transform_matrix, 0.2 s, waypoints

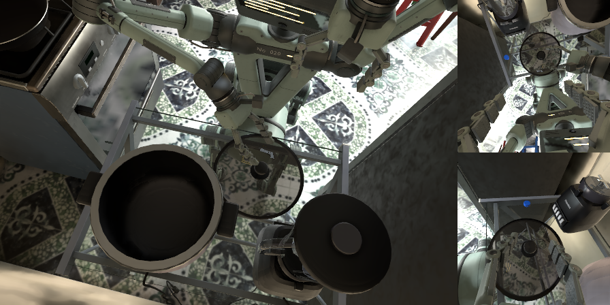R 437 9 917, 27 66 -70, 93 -38 0, 68. L 397 89 1176, 0 0 -100, 0 -100 0, 116. Camera 807 -42 1600, -44 -4 -90, -22 97 7
right matrix: 0.267 0.925 0.269 0.437 0.650 -0.379 0.659 0.009 0.711 -0.001 -0.703 0.917; gripper: 0.068
left matrix: 1.000 0.000 -0.001 0.397 0.000 -1.000 -0.001 0.089 -0.001 0.001 -1.000 1.176; gripper: 0.116

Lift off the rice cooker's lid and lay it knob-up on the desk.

right matrix: 0.267 0.926 0.268 0.437 0.650 -0.378 0.659 0.009 0.712 -0.001 -0.702 0.918
left matrix: 1.000 0.000 0.000 0.398 0.000 -1.000 0.000 0.089 0.000 0.000 -1.000 1.176
